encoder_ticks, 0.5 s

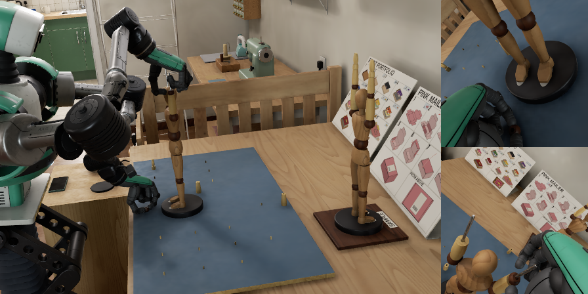R joints 105 38 -63 116 -104 97 -114, 441 -39 356, -1 10 -100, 99 17 1, 13, tips 17 27 106, 17 67 108, 6 44 74, -10 40 66, -22 39 59. L joints 86 17 -111 124 46 -107 152, 336 18 9, 6 -8 -100, -77 -64 0, 3, tips 18 -33 106, 19 -59 108, 7 -43 67, -10 -40 59, -21 -40 54. Torso joints 254. Base. Camera 385 -1270 679, 13 92 -36, 98 -16 -7
3239,2478,1327,3366,870,3148,756,13,17,27,106,17,67,108,6,44,74,-10,40,66,-22,39,59,3030,2245,785,3460,2570,835,3782,3,18,-33,106,19,-59,108,7,-43,67,-10,-40,59,-21,-40,54,254,0,0,2048

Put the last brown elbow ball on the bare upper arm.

3249,2499,1348,3345,894,3156,723,13,17,26,106,17,67,108,6,44,74,-10,41,65,-22,39,59,3072,2266,821,3506,2610,821,3754,0,17,-36,105,19,-53,105,7,-44,63,-10,-42,56,-21,-40,52,255,0,0,2048
